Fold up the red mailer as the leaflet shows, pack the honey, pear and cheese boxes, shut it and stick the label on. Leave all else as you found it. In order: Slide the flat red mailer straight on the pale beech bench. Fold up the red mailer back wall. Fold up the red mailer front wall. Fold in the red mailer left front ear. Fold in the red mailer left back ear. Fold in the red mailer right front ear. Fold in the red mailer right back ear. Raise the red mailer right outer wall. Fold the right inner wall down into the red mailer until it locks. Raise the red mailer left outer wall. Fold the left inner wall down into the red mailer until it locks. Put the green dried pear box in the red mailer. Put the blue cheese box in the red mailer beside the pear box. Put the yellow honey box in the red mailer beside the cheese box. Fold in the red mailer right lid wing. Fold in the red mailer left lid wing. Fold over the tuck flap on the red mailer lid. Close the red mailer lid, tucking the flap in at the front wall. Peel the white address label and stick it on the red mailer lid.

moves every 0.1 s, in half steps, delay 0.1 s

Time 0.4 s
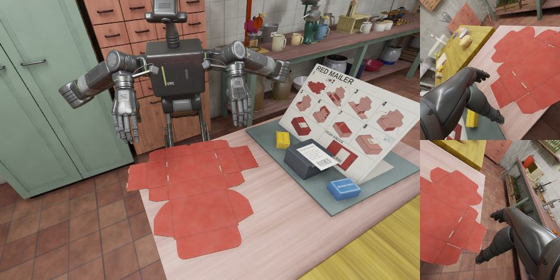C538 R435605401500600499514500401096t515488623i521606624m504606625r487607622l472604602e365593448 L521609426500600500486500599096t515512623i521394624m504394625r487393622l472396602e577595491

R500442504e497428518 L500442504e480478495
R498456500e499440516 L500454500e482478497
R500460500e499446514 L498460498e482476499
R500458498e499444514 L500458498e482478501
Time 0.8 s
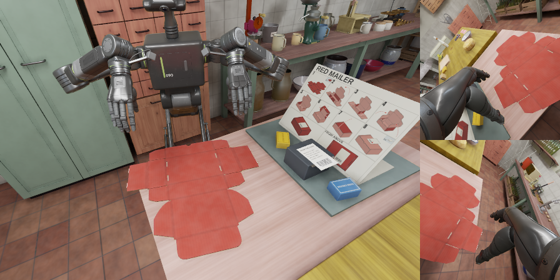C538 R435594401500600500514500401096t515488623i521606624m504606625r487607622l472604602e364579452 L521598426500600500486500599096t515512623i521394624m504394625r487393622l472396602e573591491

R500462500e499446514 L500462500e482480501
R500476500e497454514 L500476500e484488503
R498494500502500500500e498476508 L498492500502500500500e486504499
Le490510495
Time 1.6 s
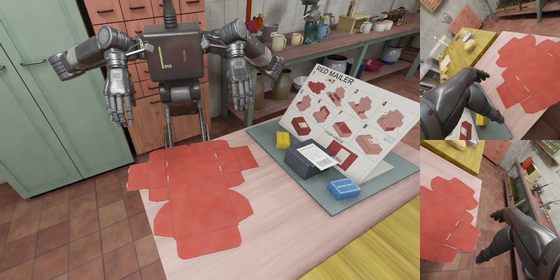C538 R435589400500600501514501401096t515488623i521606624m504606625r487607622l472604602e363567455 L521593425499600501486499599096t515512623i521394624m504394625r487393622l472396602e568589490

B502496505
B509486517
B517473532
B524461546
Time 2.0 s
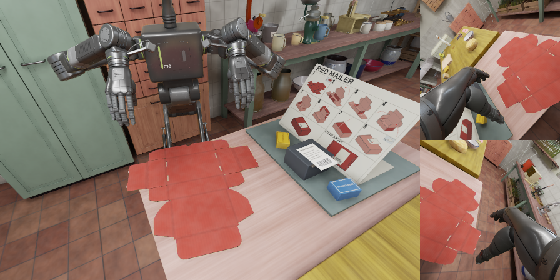C538 R438588399499600500518500402096t515488623i521606624m504606625r487607622l472604602e363567451 L523592426499600500483500598096t515512623i521394624m504394625r487393622l472396602e568588491

L488500493500500498500 B530453555
B533449560
R502498500 B533449560
B530453556
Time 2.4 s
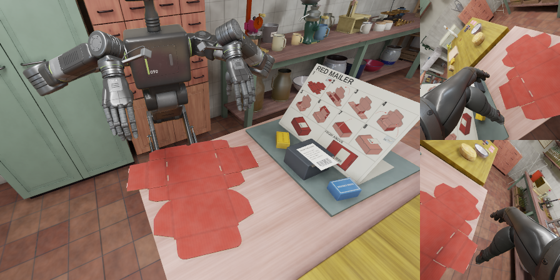C538 R442589381500600501533501406096t515488623i521606624m504606625r487607622l472604602e362567425 L521593422500600500467500594096t515512623i521394624m504394625r487393622l472396602e558588494

B526461548
L504496506 B519472535
B510483521
hold
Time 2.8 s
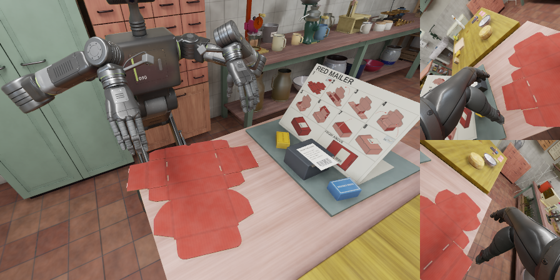C538 R450589368500600501545501411096t515488623i521606624m504606625r487607622l472604602e365567399 L523593419500600501455499589096t515512623i521394624m504394625r487393622l472396602e549589497

hold
hold
hold
hold
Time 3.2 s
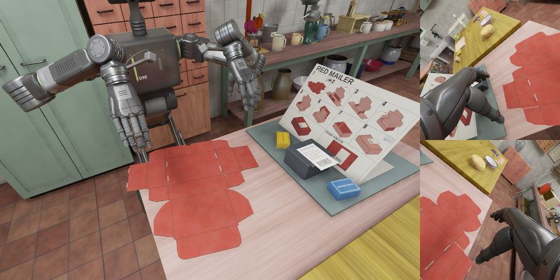C538 R451588370500600500545500411096t515488623i521606624m504606625r487607622l472604602e365567397 L524592421500600500455500589096t515512623i521394624m504394625r487393622l472396602e548588497

hold
hold
hold
hold
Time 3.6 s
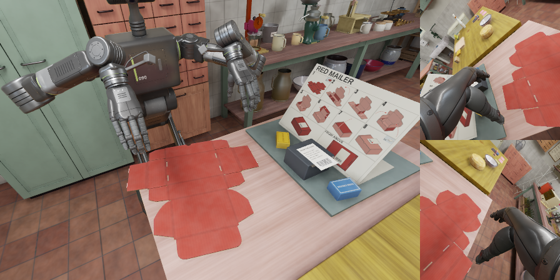C538 R451589369500600500545501411096t515488623i521606624m504606625r487607622l472604602e365567397 L524593420500600500455500589096t515512623i521394624m504394625r487393622l472396602e548588497

hold
hold
Rt515509502i501506498m500502500
Rt545536498i502518491m500514497r499507498l499501499
Rt559566481i504527484m500523494r498516493l497504498
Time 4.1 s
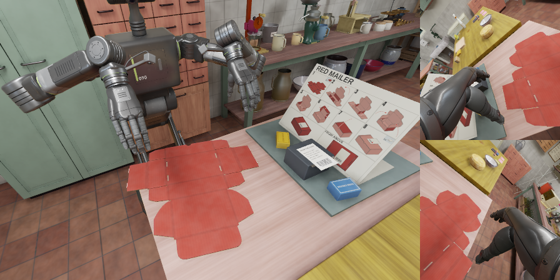C538 R451589369500600500545500411096t518489624i521607624m504607625r487607622l472604602e365567397 L524593420500600500455500589096t515512623i521394624m504394625r487393622l472396602e548588497

Rt541586461i505530477m500535485r496530482l493511492
Rt502582453i503520483m501529484r496525485l490519483
Rt480554468i502511489m501518487r497520485l492513488
Rt481524486i501505495m500509492
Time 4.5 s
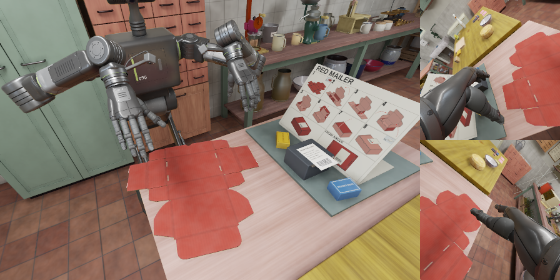C538 R451589369500600500545500411047t578577589i526637605m504643612r484635607l465614595e365567397 L524593420500600500455500589096t515512623i521394624m504394625r487393622l472396602e548588497

Rt490505500i501500500m500498502r500503496
Rt494495509i501489509m500460520r501479514l499495504
Rt490487515i502479516m500407507r505424517l505460516
Rt482482515i502474517m501399461r507398479l514425497
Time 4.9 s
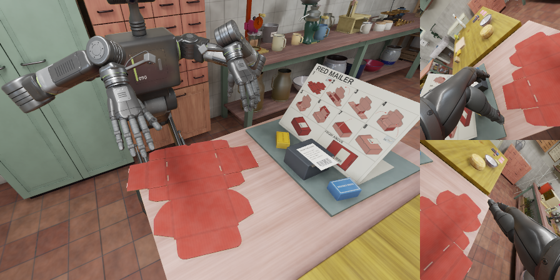C538 R451589369500600500545500411023t558600579i527638604m504639614r483638604l461618591e365567397 L524593420500600500455500589096t515512623i521394624m504394625r487393622l472396602e548588497

Rt480485510i501481511m501435442r506422445l516427462
Rt484491503i500489506l505459450
Rt493494501l505492468
Rt498497500m500500493r500500493l504501491
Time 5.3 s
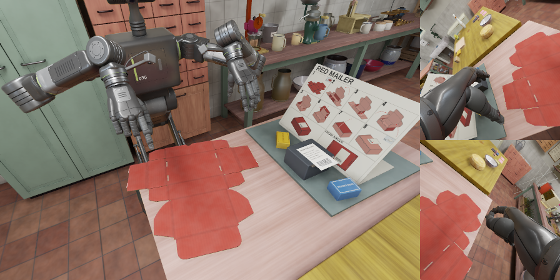C538 R451589369500600500545500411000t535582594i529612621m505540572r490536568l475535567e365567397 L524593420500600500455500589096t515512623i521394624m504394625r487393622l472396602e548588497

Rt500497501i500499500m500501495r500501495l501501496
R500500504502500498500l501501497
R506502508504500494500r500501498
R513508517511500489500t499499500
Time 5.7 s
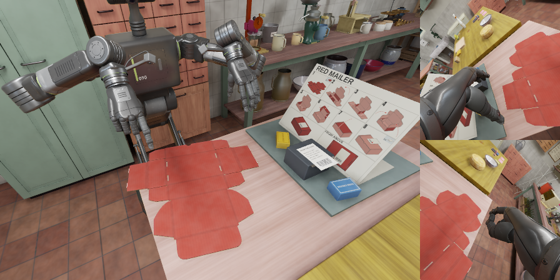C538 R451589369500600501545501411000t533579594i528610622m505540564r490537559l478537555e365567397 L524593420500600500455500589096t515512623i521394624m504394625r487393622l472396602e548588497

R520512527519498481500
R526516538527498476500e492522500
R531516546534500468500e486524501
R537512556542502462500e486530501
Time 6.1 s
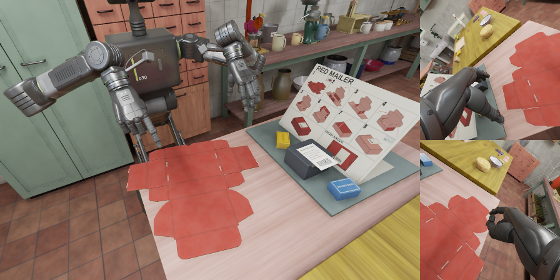C538 R456591374512598513546506412000t532578594i528610621m505541564r490537559l478537555e364571397 L524593420500600500455500589096t515512623i521394624m504394625r487393622l472396602e548588497

R540504564551504457500e484538503
R540496572561508453500e480544505
R538480574569510450500e476546507
R532466572579514449500e473550508
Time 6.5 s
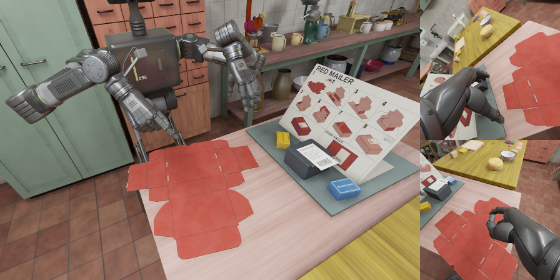C538 R465592388539581543548523415000t532578594i529610621m505541564r490537559l478537555e361577398 L524593420500600500455500589096t515512623i521394624m504394625r487393622l472396602e548588497

R524448564589516447500e471552512
R515430551599520448500e469554516
R504414534609522448500e467554518
R497402516619524449500e469552518
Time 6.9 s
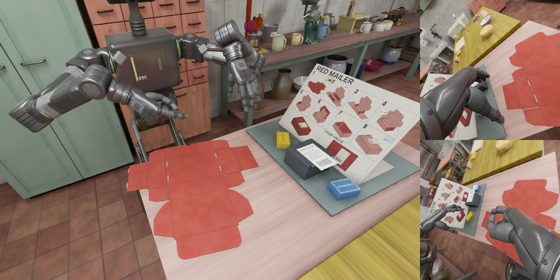C538 R472581402566526571552552432000t532578595i529610621m505541564r490537559l478537555e355587400 L524593420500600500455500589096t515512623i521394624m504394625r487393622l472396602e548588497

R492396494623522451500e477546519
R486398473627520453500e483540517
R479412453629516455500e485538517
R468434432635512458500
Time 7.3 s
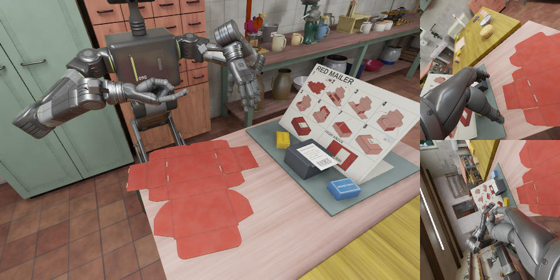C538 R471557400571447546567571478000t532578595i529610621m505541564r490537559l478537555e350596403 L524592420500600500455500589096t515512623i521394624m504394625r487393622l472396602e548588497

R459456415637510460500
R453486405641508460500
R450516401639508460500
R448548403641508460500
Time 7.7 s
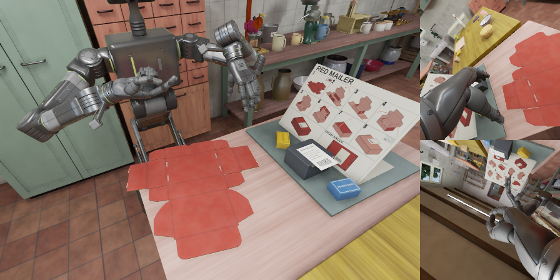C538 R462547381552420471584544531000t532578595i529610621m505541564r490537559l478537555e347603407 L524593420500600500455500589096t515512623i521394624m504394625r487393622l472396602e548588497

R449574413636508462500
R450598427632510462500e485528521
R453614447626512463500e485526521
R454626467622516465500e485524521
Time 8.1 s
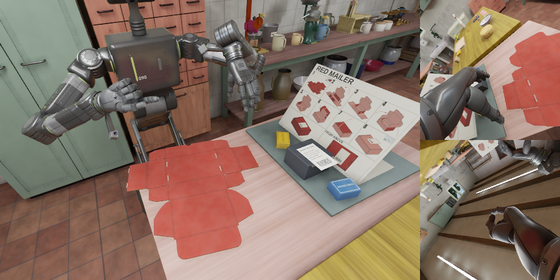C538 R451563360532470410590481539000t532578595i529610621m505541564r490537559l478537555e344609411 L524593420500600500455500589096t515512623i521394624m504394625r487393622l472396602e548588497

R457630487616518469500e487522519
R458632506610522472500e487520519
R459626522601524478500e487518517
R462616536593526481500e489516517
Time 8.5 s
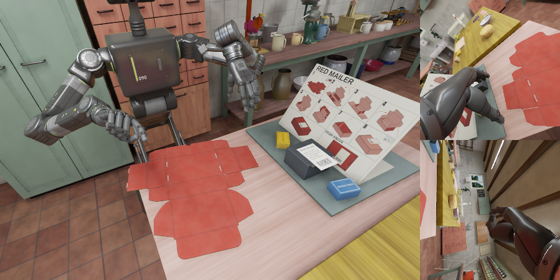C538 R442593356522541412583445495000t532578595i529610621m505541564r490537559l478537555e340614416 L524593420500600500455500589096t515512623i521394624m504394625r487393622l472396602e548588497

R463606546585526487500e489514515
R465592552575526490500e491512516
R467580554566524494500e491510514
R471564552556522497500
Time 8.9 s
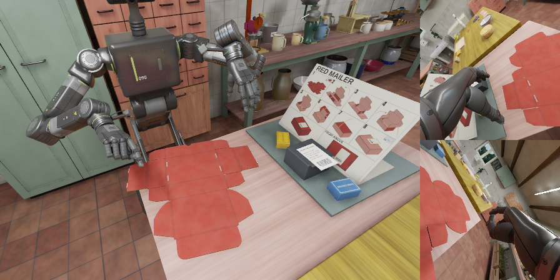C538 R434617366516583447573454449000t532578595i529610621m505541564r490537559l478537555e337617419 L524593420500600500455500589096t515512623i521394624m504394625r487393622l472396602e548588497

R473552549546520501500
R477542543538516500500
R482530535530512502500
R487520525522510501500
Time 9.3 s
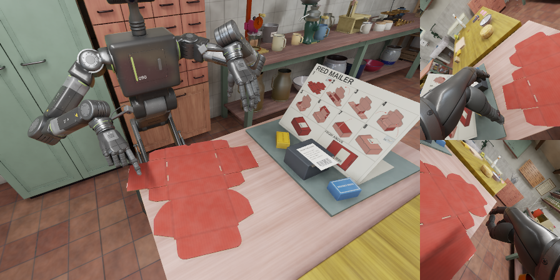C538 R429629377512596476563474427000t532578595i529610621m505541564r490537559l478537555e336619422 L524593420500600500455500589096t515512623i521394624m504394625r487393622l472396602e548588497

R493510516512506501500
R498502508
hold
hold
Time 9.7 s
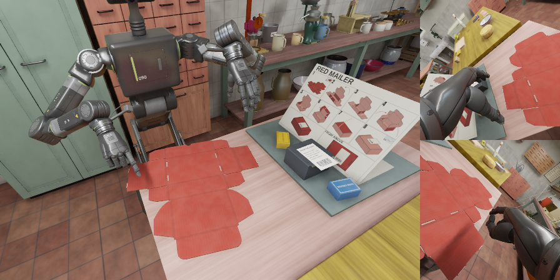C538 R427632381511598486560482422000t532578595i529610621m505541564r490537559l478537555e336620422 L524593420500600500455500589096t515512623i521394624m504394625r487393622l472396602e548588497

hold
hold
hold
R498496504
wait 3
R500542500 L505542484506508498500t500496501i500504501m500504500r500505500l500503502
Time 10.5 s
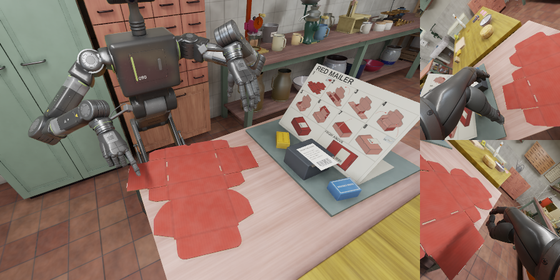C538 R427632381511598486560482422000t532578595i529610621m505541564r490537559l478537555e336619422 L524593420500600500455500589096t515512623i521394624m504394625r487393622l472396602e548588497

R500578500502500502500 L508584466510514499500m500505500
R500568502502500502500 L511612457514518499500i500505501m500505500r500505500l500503502
R500524502 L513608455512518499500t500497500i500502500m500501500r500504500l500503502
L513610457512518497500t500492502i500504501m500501500
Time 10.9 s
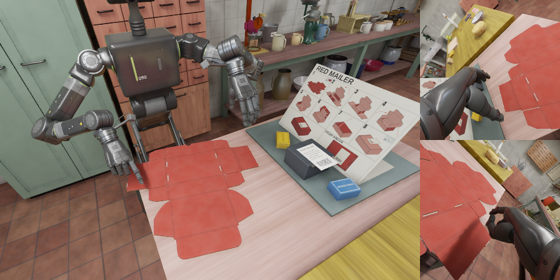C538 R427643381510599487560484422000t532578595i529610621m505541564r490537559l478537555e334623426 L525606415501600507462494592095t515508624i521399625m504398625r488398622l472399604e547594496

L511608457512518497500t500497500i500501500m500502500
L511610457512520497500t500495501i500502500
L510602461512518499500t500491501i500504501m500503500
L507566476t500502500i500499500m500501500
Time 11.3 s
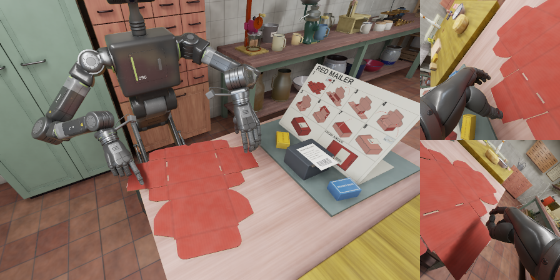C538 R427643381510599487560483422000t532578595i529610621m505541564r490537559l478537555e334623427 L528629406504599516474486596087t515503625i521402626m504400625r488401622l472401605e543601493

hold
L500498500498502500500i500498499
Lt500503499
hold
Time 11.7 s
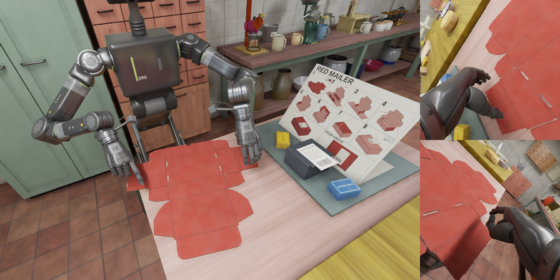C538 R427643381510599487560483422000t532578595i529610621m505541564r490537559l478537555e334623427 L529638402505598519479482596087t515504625i521402626m504401625r488401622l472401605e540604491

hold
hold
hold
L500494504
hold
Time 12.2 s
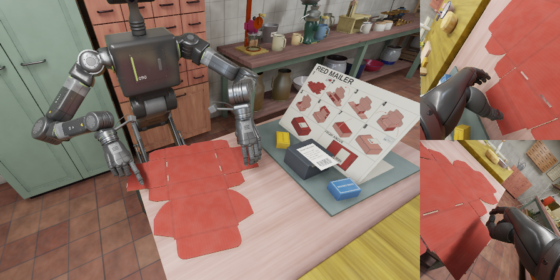C538 R427643381510599487560483422000t532578595i529610621m505541564r490537559l478537555e334623427 L529638402505598519479482596089t515505624i521402625m504401625r488401622l472401605e540604491

hold
hold
R500520502 L500526500
R500542502 L500550500
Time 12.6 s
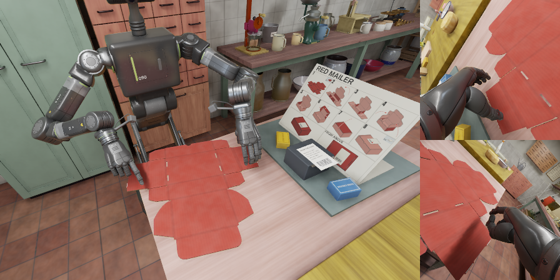C538 R427643381510599487560483422000t532578595i529610621m505541564r490537559l478537555e334623427 L529637403505598519479483596089t515505624i521402625m504401625r488401622l472401605e541604491

R500548504 L500552502e498516508
R500536502 L500530502
R500522502
R500514502e496500502
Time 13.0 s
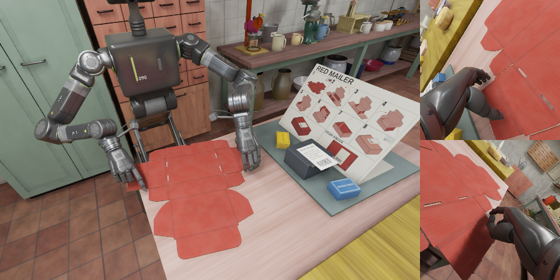C538 R427652381510599487560483422000t532578595i529610621m505541564r490537559l478537555e334625430 L529646402505598519479482596089t515505624i521402625m504401625r488401622l472401605e540607492

L500498502
hold
hold
R500502502 L500502502
R500506502 L500506502
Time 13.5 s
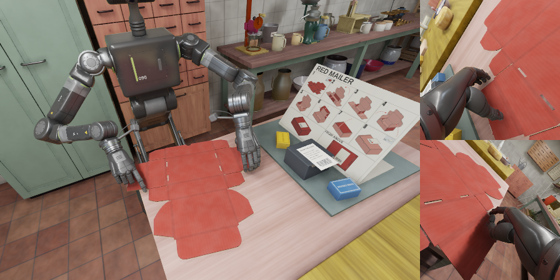C538 R427653381510599487560483422000t532578595i529610621m505541564r490537559l478537555e333625430 L529647403505598519479483596089t515505624i521402625m504401625r488401622l472401605e540607493

hold
hold
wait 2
Ri501498501
R502502504 L496500504
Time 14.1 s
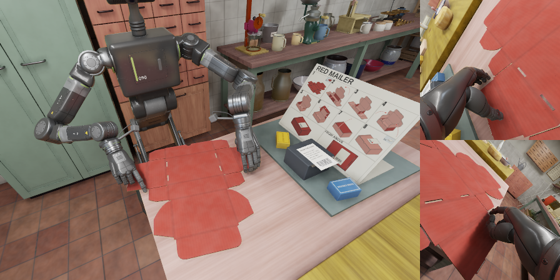C538 R427654381511598486560482422000t532578595i529611621m505541564r490537559l478537555e333626430 L529647403505598519479483596089t515505624i521402625m504401625r488401622l472401605e540607493

R505504510 L490502507
R507504516502498500500 L483504519500498500500
R503504516502494500500 L478504535500494500500
R497502514502488502500 L475502551502488500500i501502501
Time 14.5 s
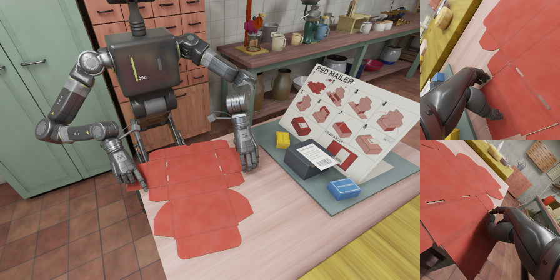C538 R428654382511598486560482422000t532578595i529612621m505541564r490537559l478537555e333626431 L527648404505598518479483596090t515505624i520400625m504401625r488401622l472401605e540608494

R493502512502484502500i501496501 L474502563502484500500
R491502512500480502500i501495502 L472502568502482500500i501504501m500501500
R491502512500480502500i501494502 L470502572502482500500i502504501m500502500
R491502512502478502500 L468502572504482502500i502505501
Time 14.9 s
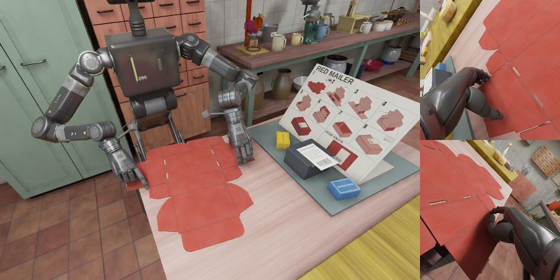C538 R427654384512598487567482428000t532578595i528613620m505541564r490537559l478537555e330624431 L522648414503598518469484594090t515505624i520399625m504400625r488401622l472401605e542610501

R493502512502480502500i502493502 L468502570504482502500m500501500
R495502510502482502500 L470502564504484500500i501505501
R495504510502484502500i502494502 L473502557502486500500e507502524
R498504508502488502500i502494502 L480502541502490502500
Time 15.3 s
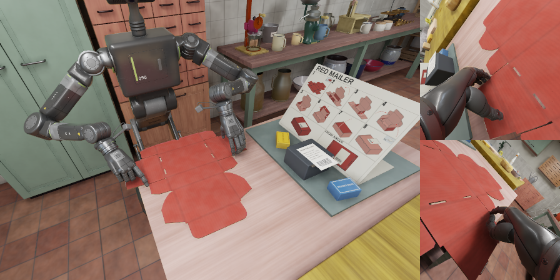C538 R425654385514598488575482437000t532578595i528610621m505541564r490537559l478537555e326619430 L516648428501598518457484589089t515505624i521400625m504402625r488401622l472401605e544612508

L491502521
Li501504501
R500504504502498502500
Ri502494502
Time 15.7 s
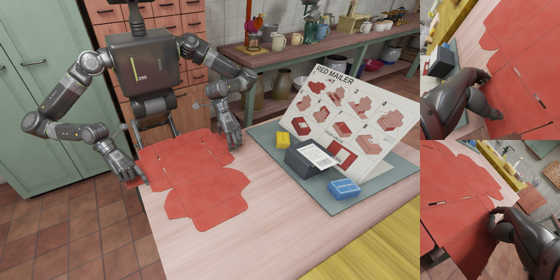C538 R425654386514598489578482440000t532578595i528610621m505541564r490537559l478537555e325618430 L514648433500598518453484587089t515505624i522401625m504402625r488401622l472401605e544612511

hold
R500500504i502494502 L498498502i500504500
R502480500 L498474504500506500500
R504460496500496500500i502494502 L498450504496512502500
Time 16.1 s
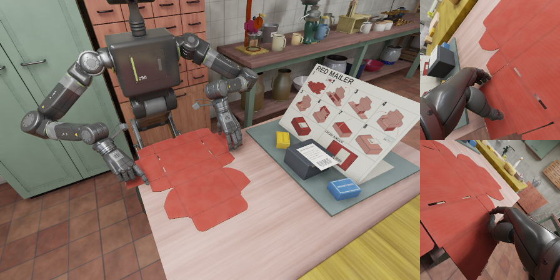C538 R425654386514598489578482440000t532578595i529609621m505541564r490537559l478537555e324618430 L514647433500598519454483587088t515505624i522403626m504402625r488401622l472401605e544612511

R507462486496490494500i501498501 L494454504492524504500i499499500
R509482479495486490500i499504499 L488478505488532505500i499497500
R512496469493484488500i498505499 L479498511486536505500
R516500461493484486500 L473500512482538505500i500498500
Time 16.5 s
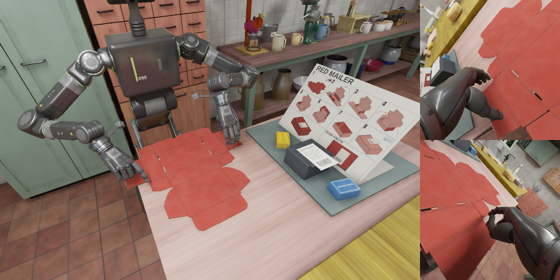C538 R427649382520597488581477446000t532578595i530607622m505541564r490537559l478537555e324615428 L512641433500599512470488595088t515505624i521403626m504402625r488401622l472401605e547609514

R519500451493484484500i499502499 L463500514484538505500
R521500443493484484500 L457500514484536507500
R524500433493486486500 L449502515484536507500
R528502426491486485500 L443504519484536507500
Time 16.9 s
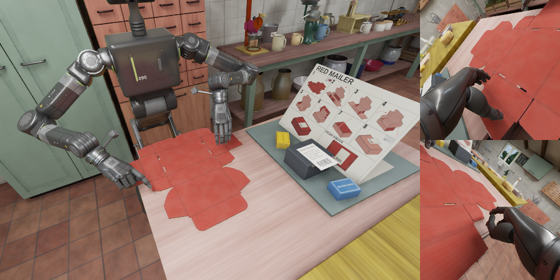C538 R431649372531594486584466457000t532578595i529610621m505541564r490537559l478537555e326614426 L504641435498600501496499600089t515505624i521401625m504402625r488401622l472401605e548609522

R533502416491484485500 L433504522484538505500
R533504410491484485500 L427506522484538505500
R536504400493484486500 L419508523484538505500
R536506402493486488500 L421508523486534507500
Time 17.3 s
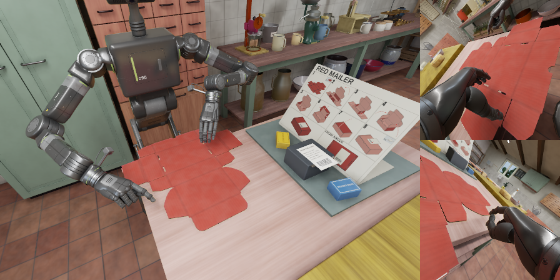C538 R438650354542590485584456468000t532578595i529610621m505541564r490537559l478537555e337617419 L490642439493599490522511597089t515505624i521401625m504402625r488401622l472401605e548610528

R526504435494490492500 L447504517490522505500
hold
hold
R496496502498502500500
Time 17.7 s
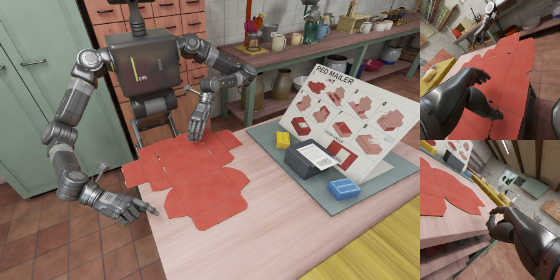C538 R443650343547587486583451474000t532578595i529610621m505541564r490537559l478537555e352620414 L481643441489598485534517592089t515505624i521401625m504402625r488401622l472401605e546613529

hold
hold
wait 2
R500498502 L500500502
hold
